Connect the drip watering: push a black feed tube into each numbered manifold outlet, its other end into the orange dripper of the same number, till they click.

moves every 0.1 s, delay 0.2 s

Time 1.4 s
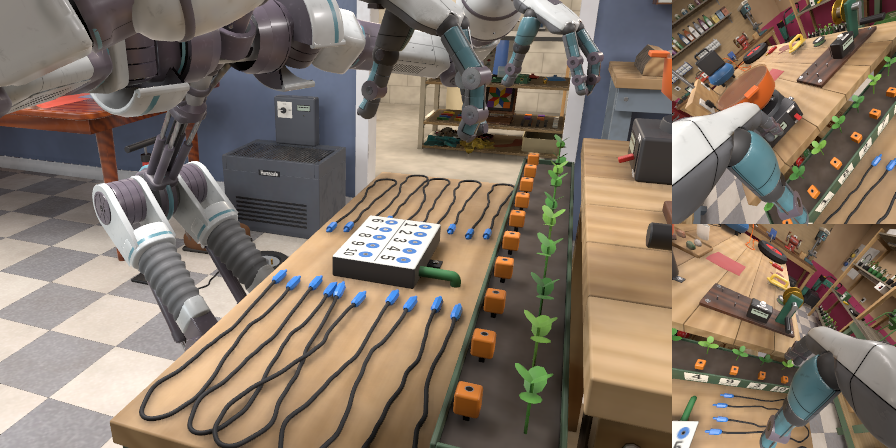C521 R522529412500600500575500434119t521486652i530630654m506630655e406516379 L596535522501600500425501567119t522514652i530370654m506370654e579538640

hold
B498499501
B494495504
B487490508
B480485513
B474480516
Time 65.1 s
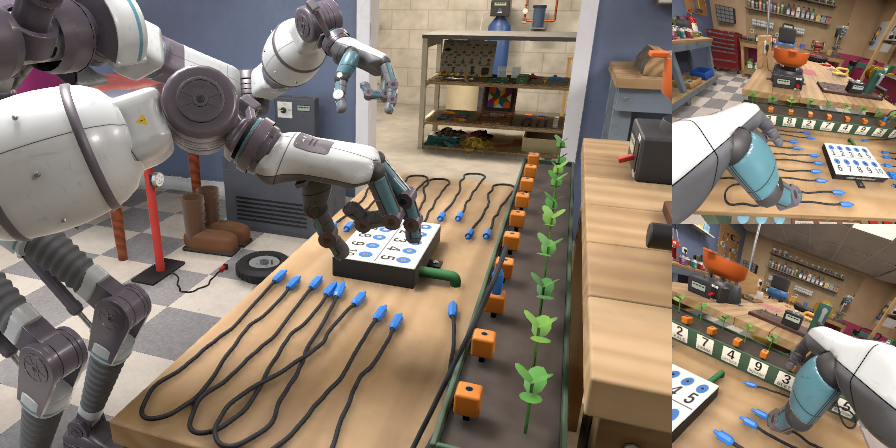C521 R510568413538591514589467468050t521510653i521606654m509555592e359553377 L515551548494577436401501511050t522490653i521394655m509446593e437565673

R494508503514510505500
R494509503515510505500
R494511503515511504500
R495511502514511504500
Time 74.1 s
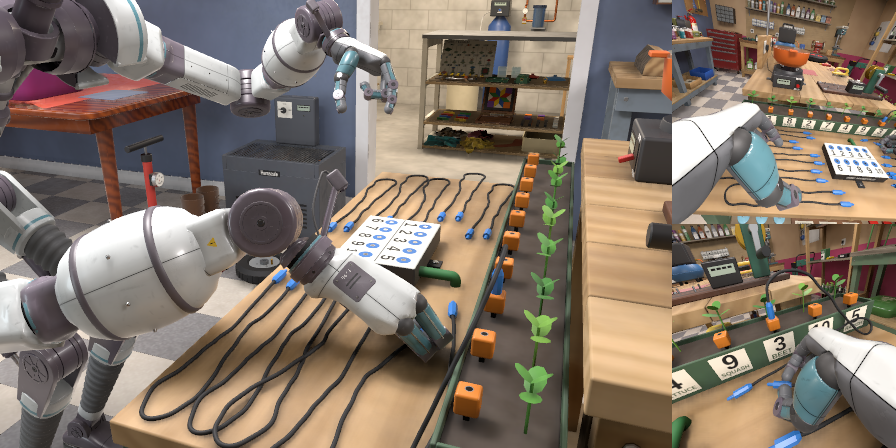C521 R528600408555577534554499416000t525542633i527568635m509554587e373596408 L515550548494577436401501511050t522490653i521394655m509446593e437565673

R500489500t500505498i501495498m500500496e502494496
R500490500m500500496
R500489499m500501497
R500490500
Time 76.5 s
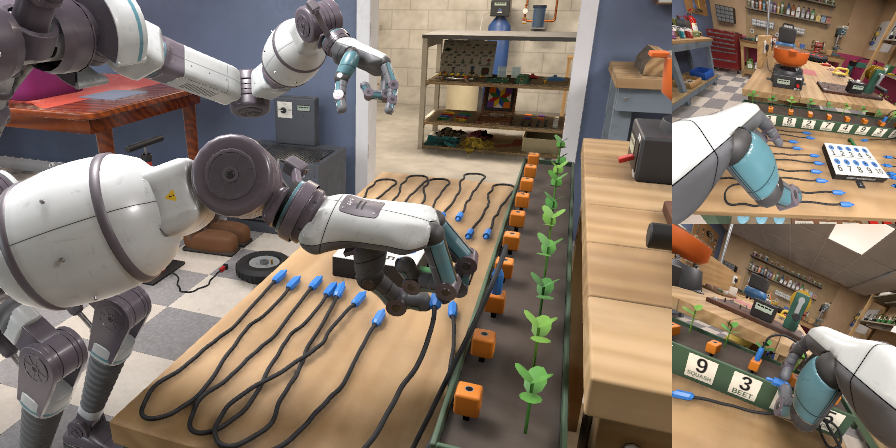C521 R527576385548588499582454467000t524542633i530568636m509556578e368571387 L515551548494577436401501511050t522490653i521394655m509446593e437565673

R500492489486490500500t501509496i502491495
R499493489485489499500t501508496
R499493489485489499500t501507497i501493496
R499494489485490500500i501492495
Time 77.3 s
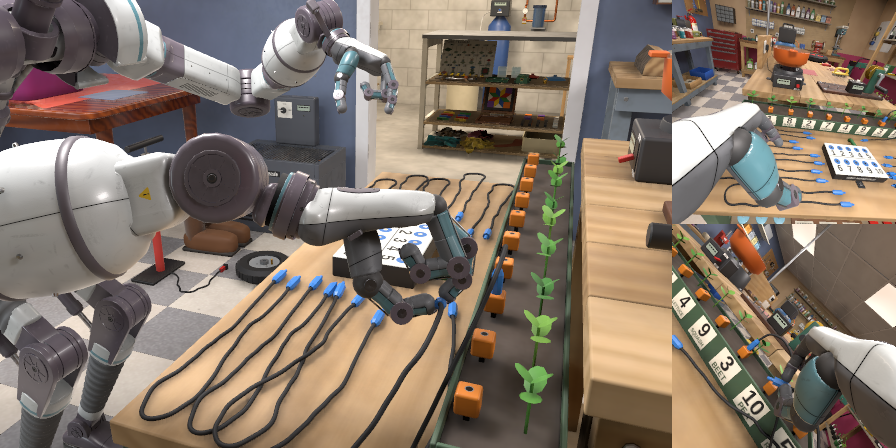C521 R526570375553581476585449515000t524542634i527568636m509556578e363558380 L515551548494577436401501511050t522490653i521394655m509446593e437565673

R498494490485489500500
R498494490485489500500e496481493
R498494489485490500500e496481493
R498494489486490499500e496486495
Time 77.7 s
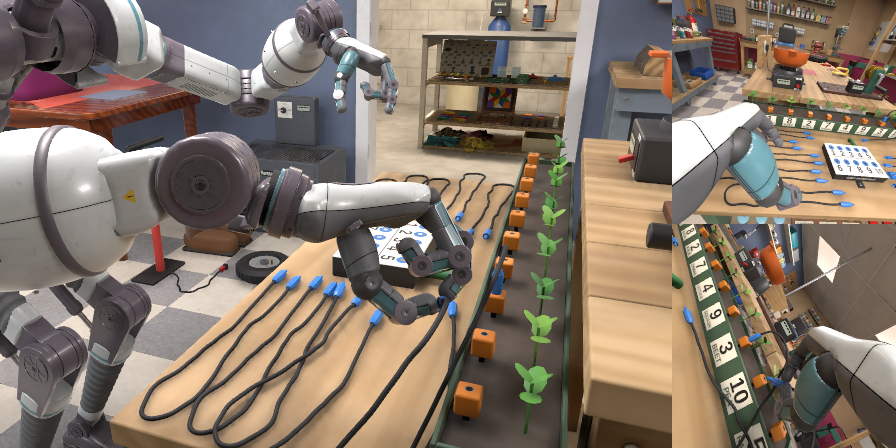C521 R526567370558574467580455539000t524542634i527568636m509556578e361551377 L515551548494577436401501511050t522490653i521394655m509446593e437565673

R498495489486489500500
R497495487485490500500i502492495
R498496486485490500500
R499498485485490500500t502509496i502491494
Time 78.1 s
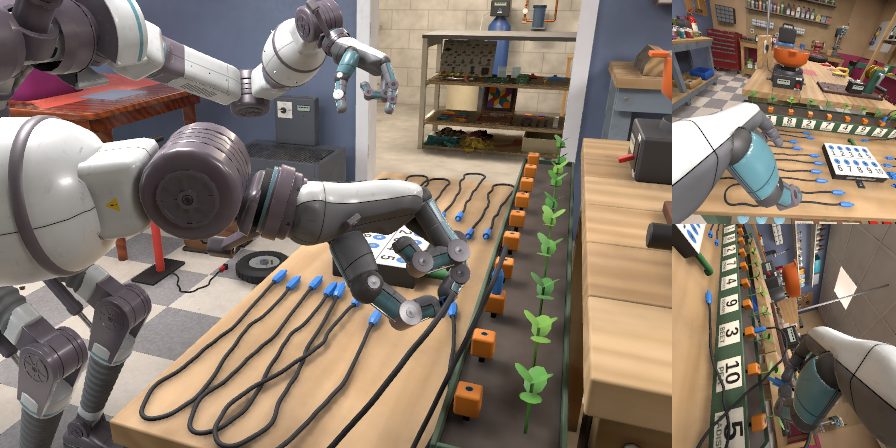C521 R525564365564566460572466560000t524542634i527568636m509556578e360545375 L515550548494577436401501511050t522490653i521394655m509446593e437565673

R501500482485490500500t501507497i501493495
R504503479486490500500i501493496
R510507479491494500500i501492495
R514510481496498500500i501493496
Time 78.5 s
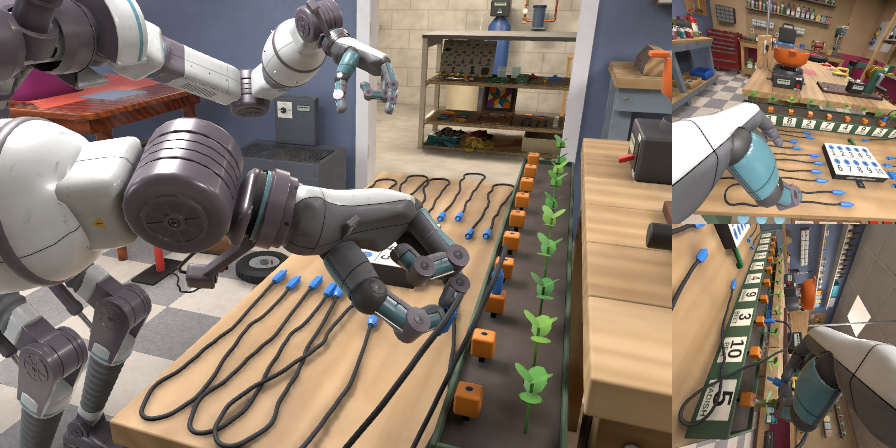C521 R525563358570557457562480576000t525542634i528568636m509556578e361546375 L515550548494577436401501511050t522490653i521394655m509446593e437565673

R510508489t501508497i501491495
R504503496t501507497i501492496
Ri501493496
hold
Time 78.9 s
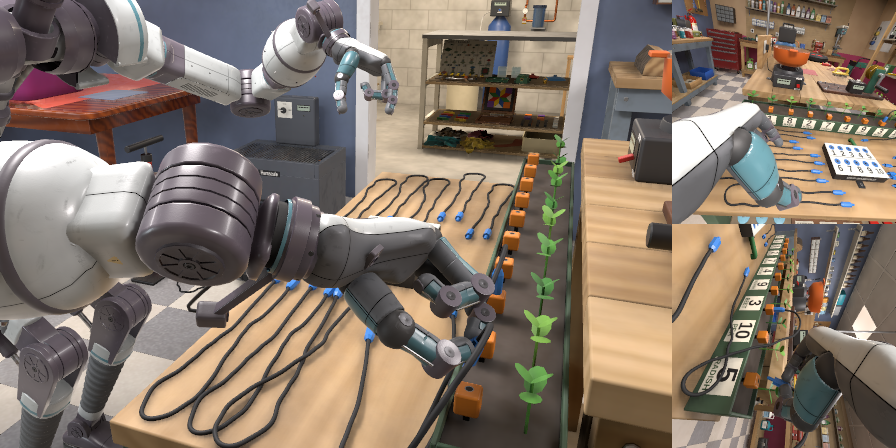C521 R530566351572554457559485579000t525542634i527568636m509556578e368549378 L515551548494577436401501511050t522490653i521394655m509446593e437565673

hold
hold
hold
hold
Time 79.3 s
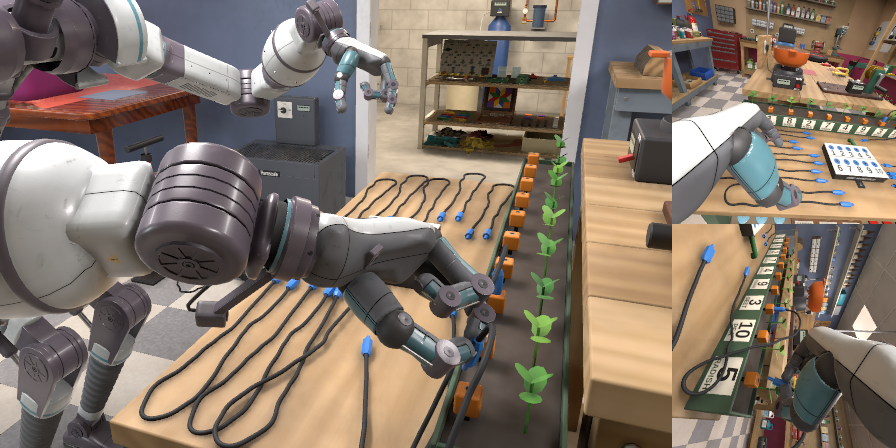C521 R530566351572554457559485579000t525542634i527568636m509556578e368549378 L515551548494577436401501511050t522490653i521394655m509446593e437565673

hold
hold
R500501501495498498500
R499502502490497496500e493504499
R499504502488497495500
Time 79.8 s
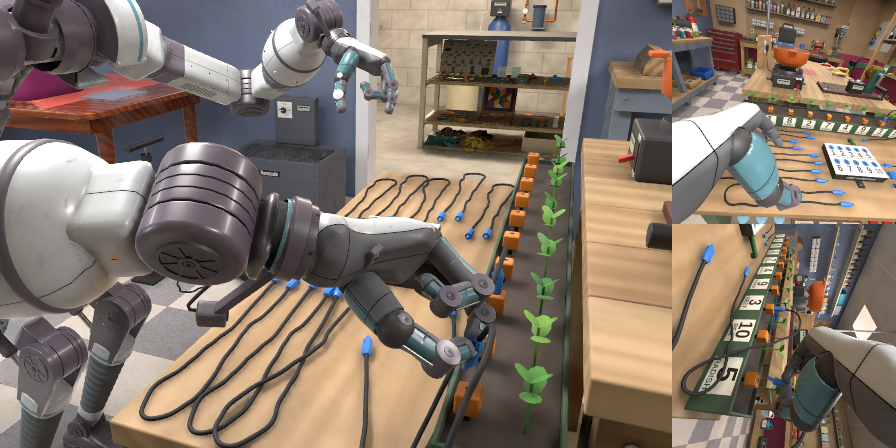C521 R530566351572554456559485579000t525542634i527568636m509556578e368549378 L515551548494577436401501511050t522490653i521394655m509446593e437565673

R499503502488497494500
R499503502488497494500
R499504502488497495500
R499503501488497495500
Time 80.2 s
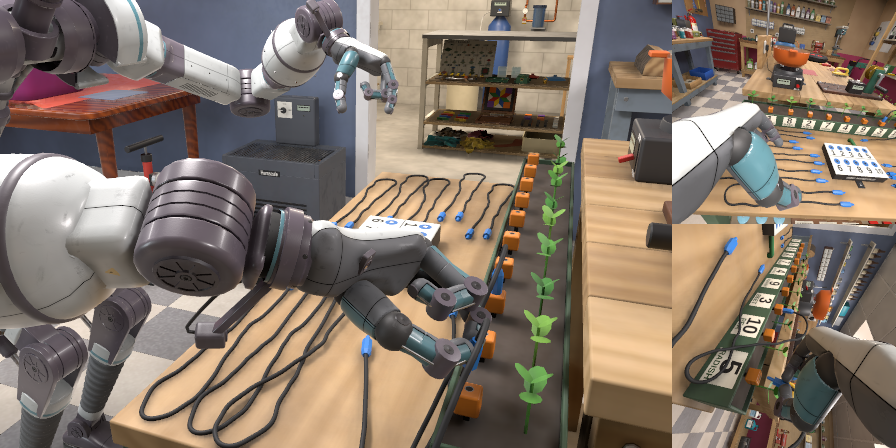C521 R530567352578541452555494584000t525542634i527568636m509556578e365552378 L515550548494577436401501511050t522490653i521394655m509446593e437565673

R499503501489497495500
R500502501493498497500
hold
hold
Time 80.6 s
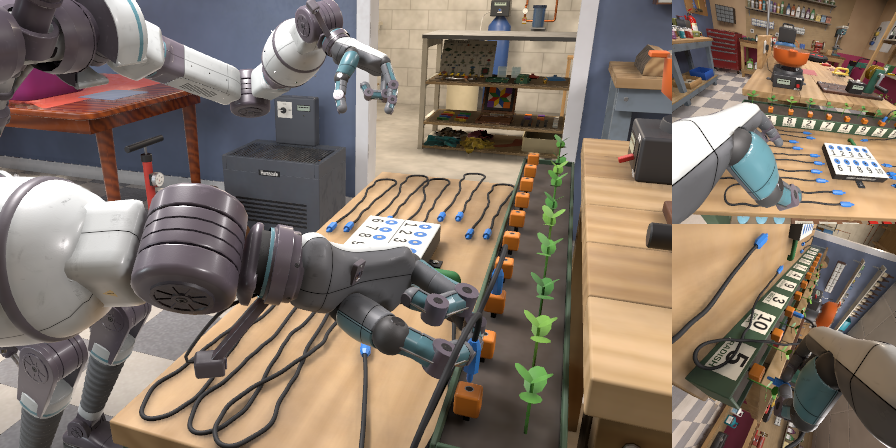C521 R529567353582527450551505586000t525542634i527568636m509556578e363556379 L515551548494577436401501511050t522490653i521394655m509446593e437565673

hold
R500502500
R499505500501501500500
R499506500
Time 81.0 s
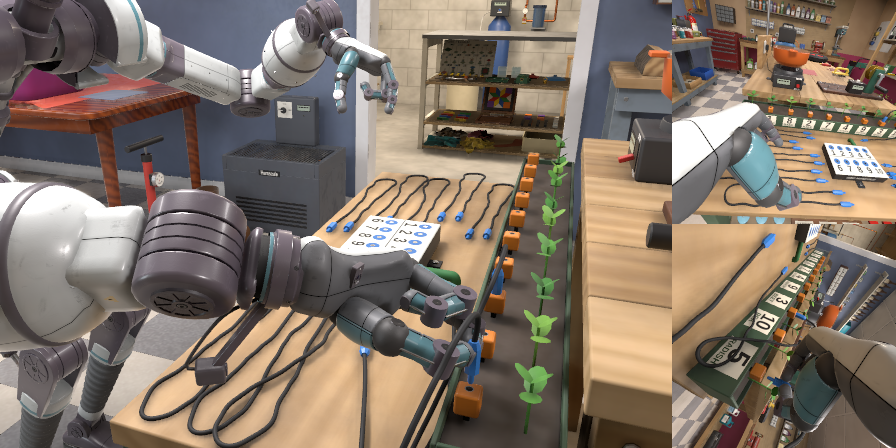C521 R530567353583525450550506586000t525542634i527568636m509556578e363557379 L515551548494577436401501511050t522490653i521394655m509446593e437565673

R500505500
R500503500
R500503501
R500503500
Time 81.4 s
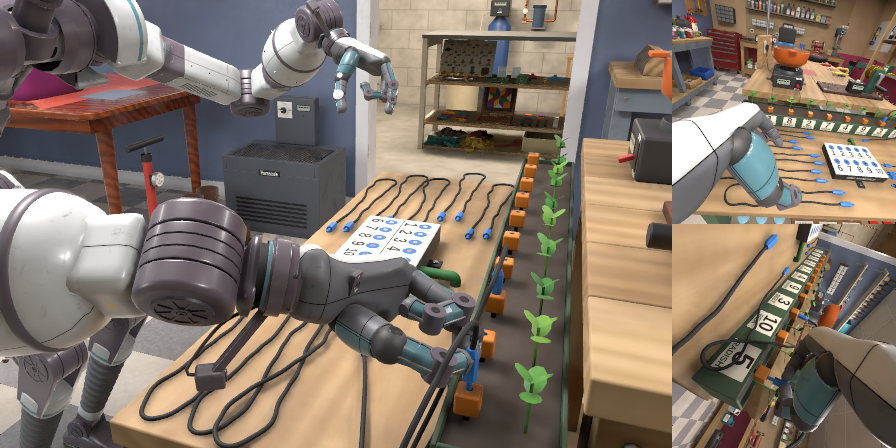C521 R529570353583525450551505586000t525542634i527568636m509556578e362558380 L515551548494577436401501511050t522490653i521394655m509446593e437565673

Rt502508497i502491495
Rt502509496i502490493
Rt502511496i502489493
Rt503514494i503486491m500500501
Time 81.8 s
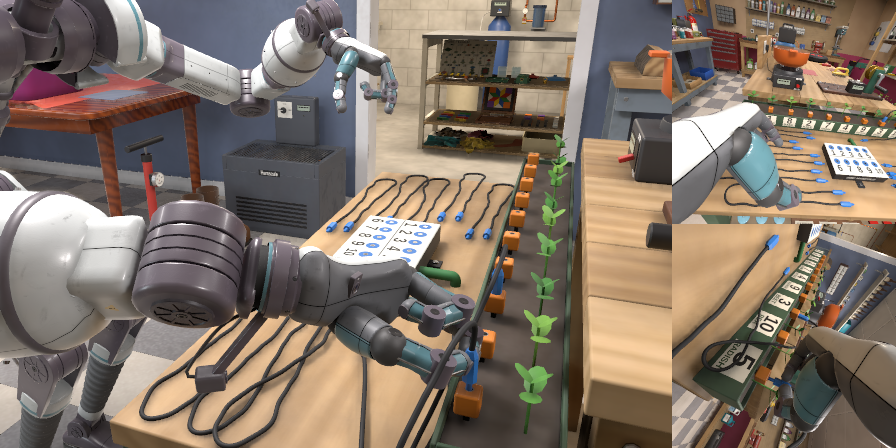C521 R529570353583525450551505586000t524542634i527568636m509556578e362558380 L515550548494577436401501511050t522490653i521394655m509446593e437565673

R501503500t504521489i505480486
Re500499500
R500504500501500500500t504522489i505479486
R500504499502500500500m500500499
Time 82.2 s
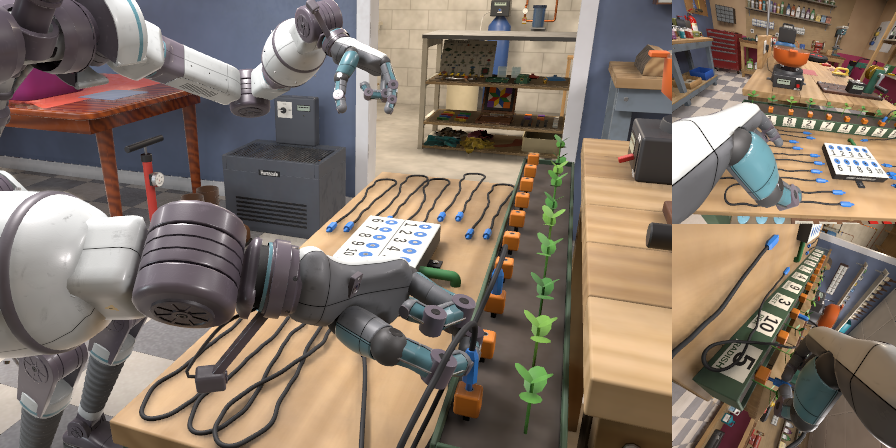C521 R529570353583525450551505586000t525542634i527568636m509556579e362558380 L515550548494577436401501511050t522490653i521394655m509446593e437565673

R501506499504499500500
R501508499505499500500
hold
hold
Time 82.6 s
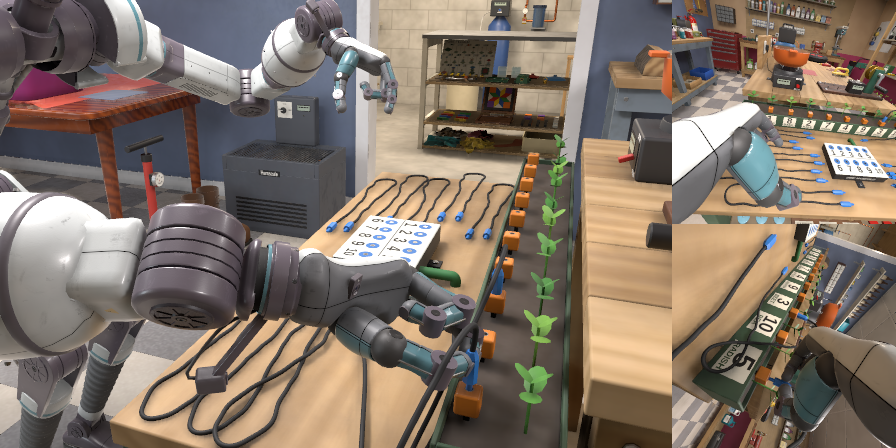C521 R529570353583526451551502586000t524543634i527568636m509556578e363559380 L514550548494577436401501511050t522490653i521394655m509446593e437565673

hold
hold
R500507500503500500500t505525486i506476482
R500509500506500500500t505529483i507472478
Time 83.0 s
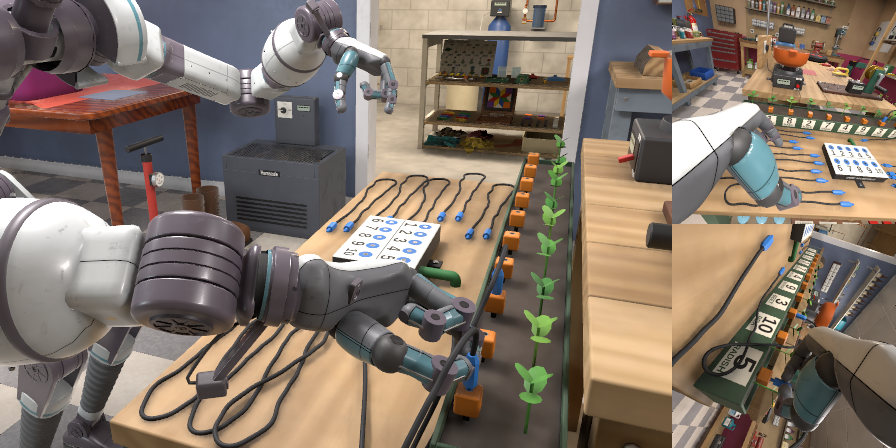C521 R529571353583528452550500586000t524543634i527568636m509556578e363560380 L514550548494577436401501511050t522490653i521394655m509446593e437565673

R500512500506500500500t506529482i507472477
R501513500506500500500t506529482
R501514500507500500500t505529481i507472478
R501516500507500500500
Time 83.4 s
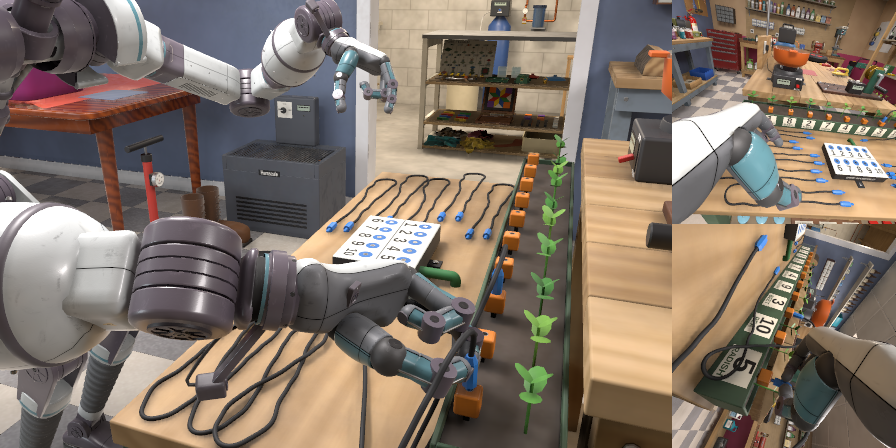C521 R529571352583530453551494586000t523543634i527568637m509556578e363561381 L514550548494577436401501511050t522490653i521394655m509446593e437565673

R501518500506500500500
R501518500506500500500e501507503
R501517500504500501500
R502516500
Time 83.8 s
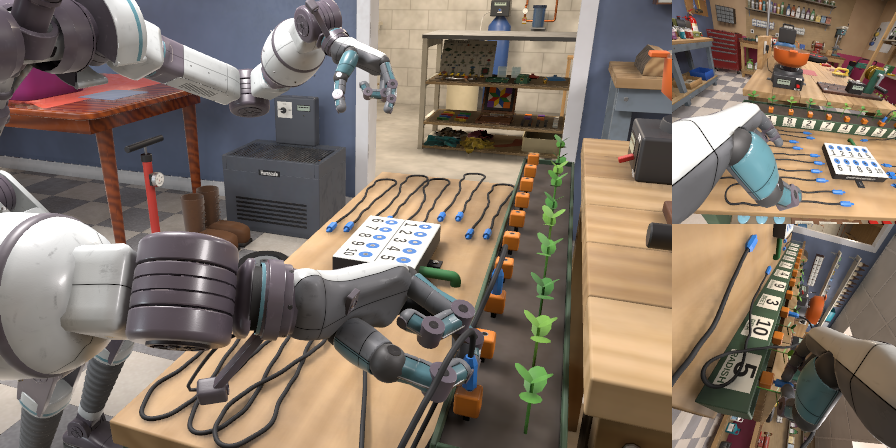C521 R529572352583533456551486585000t520544633i527569637m509556578e364564382 L514550548494577436401501511050t522490653i521394655m509446593e437565673

hold
hold
hold
R501511500t509527483i507472478 L502500497i500499500
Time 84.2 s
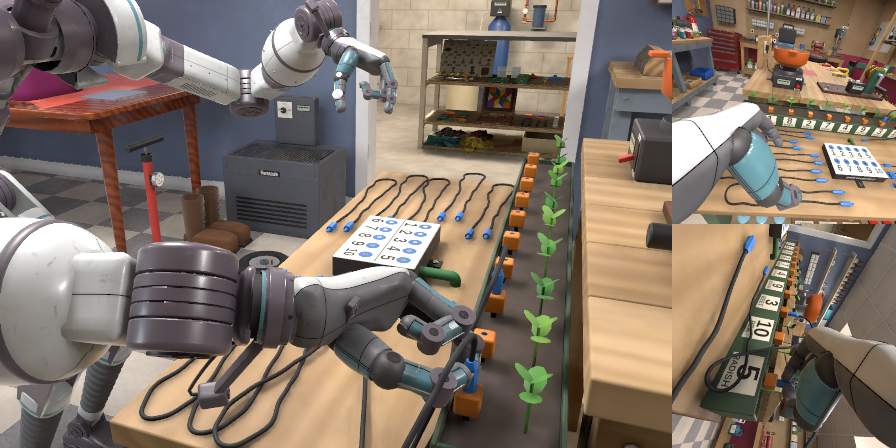C521 R529574352583534457551483584000t519545633i527569637m509556578e364563382 L514550548494577436401501511050t522490653i521394655m509446593e437565673

R500506500t504514493i503485491 L507496491t499504500i500496500
R499501499t500499500i500499500 L514494484t499507500i500492500
R499500499i499501500 L521504474500501501500t499510500i500490500
R499499498 L525516466500503501500t500511500i500490500
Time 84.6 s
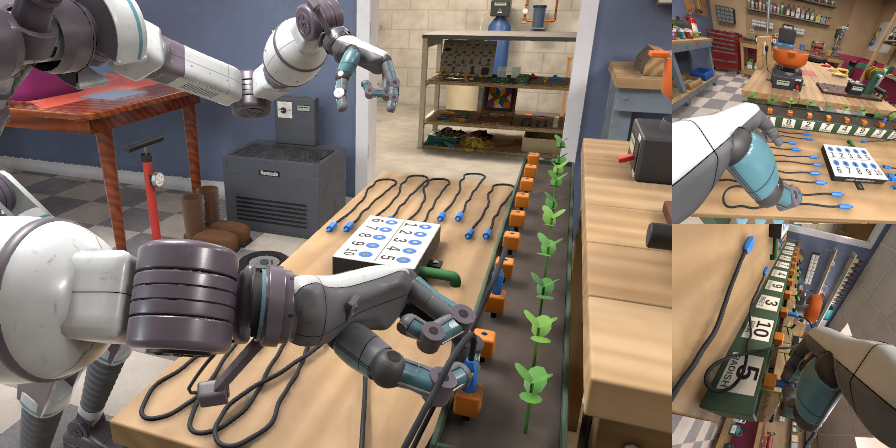C521 R529573352583535457551483584000t519545633i529569638m509556578e364563382 L516549546494577436401501511053t521492653i521392655m509446593e438565671

R498497499t500499500i499501500 L527523464500505501500
R496496501t500498500i500501499 L527525464500506500500
R491494503t500494500i499505499m500500502 L527526465500506500500
R487492505t503492500i499510497m500499507 L527526464500507501500
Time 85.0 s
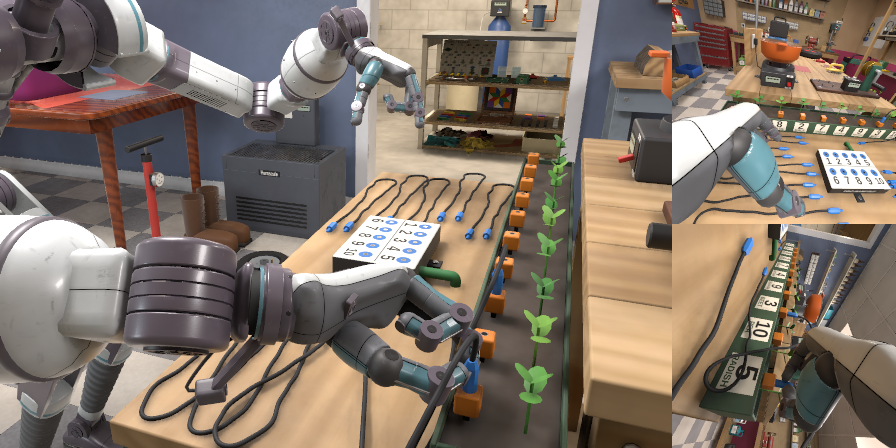C521 R528573352583535457551483584000t519544633i527571638m509556578e363563382 L527556532489577437401499517071t521504653i521380655m509446593e449572657

R482487509t504490501i499511498m500498509 L527526464500507501500
R479482513501500500500t504490501i499509499m500498509e474484487 L528526464500507501500
R478476515506502501500t502490501i499508500m500500507e472473484 L527527465500507501500
R478474517512505503500t501490503i499509500e474466484 L527527466500507500500
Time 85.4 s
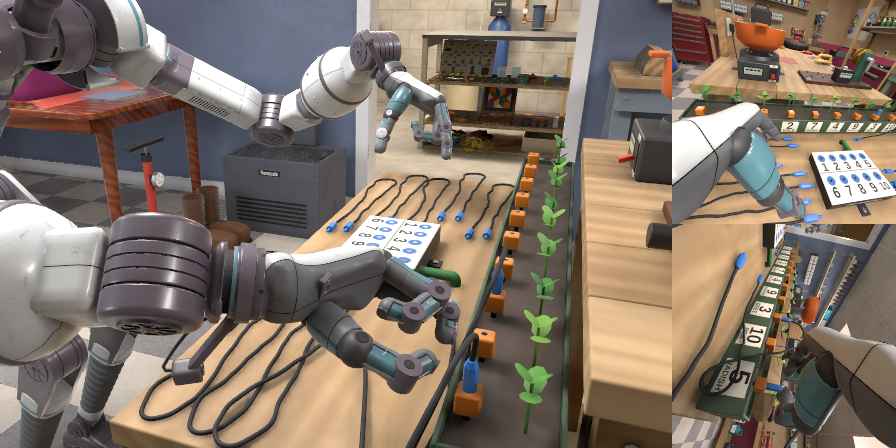C521 R522569355583535456551483584014t522534633i526582635m509554586e356560379 L538567516480577439404497527071t521505653i521380655m509446593e457578640

R481477516515506504500t498489509i498510505m500501503e478464486 L525531469500505500500
R484481514516507504500t497489513i497510510e483467489 L521535473500504500500
R487484513517507504500t498491514i497509514e487472492 L514534482500502500500
R488485513517507504500t500490510i498509513 L508528491
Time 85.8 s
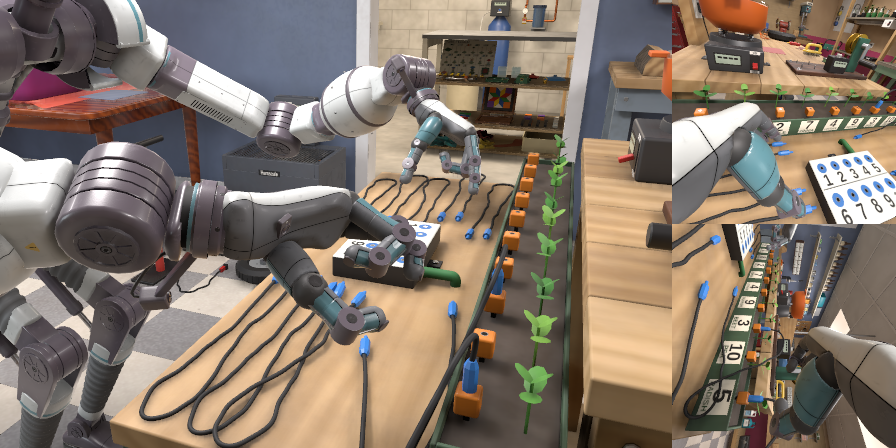C521 R513559362578546457559472576034t522520640i524594639m509555592e345547372 L548579502473576442407495537071t521505653i521380655m509446593e464580623

R487486514517507504500t502493505 L503517498
R487488514517507505500t501497502i500503503 L501507500
R487492513517507505500t500501501 L500501500500500500500
R488493512517507504500
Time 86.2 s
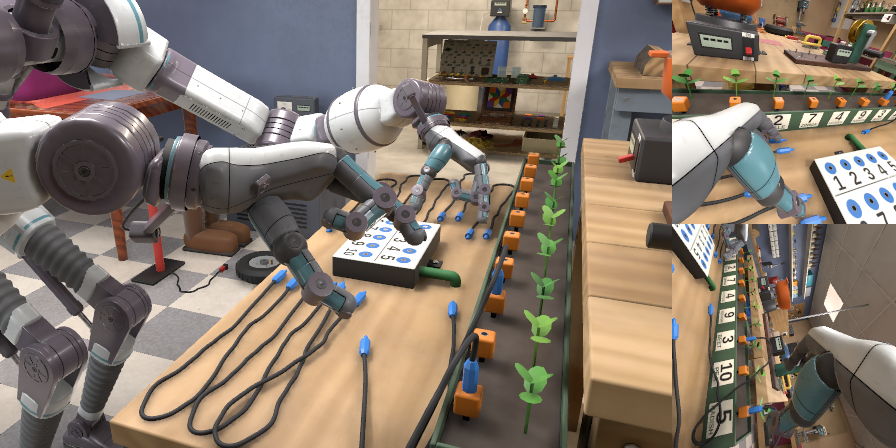C521 R507554368570560461569459560051t522508653i521605654m509555593e340537370 L551588498472576442408495538071t521505653i521380655m509446593e464584617

R488495512516508504500
R487496512516508505500
R487497513516507504500
R487497512517507504500
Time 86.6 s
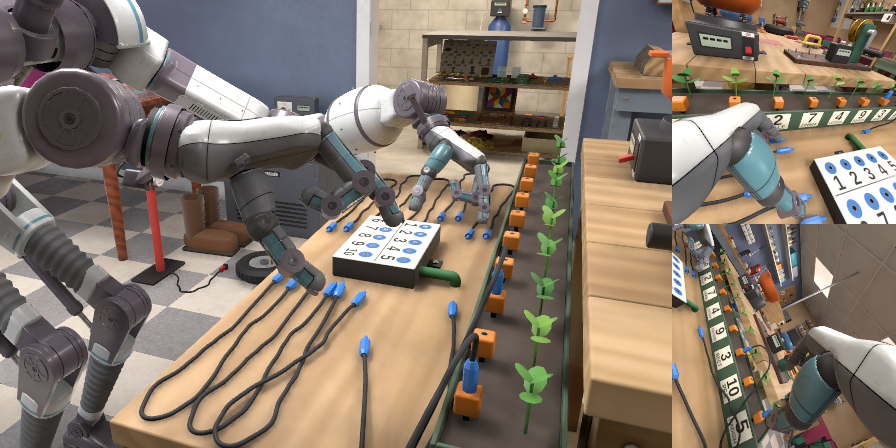C521 R501552373561573470578452541050t522510654i521606654m509555593e336536369 L551589498472576442408495538071t521505653i521380655m509446593e464584617

R488499512517508505500
R488499512516508505500
R488500512516507504500
R487500512516507504500
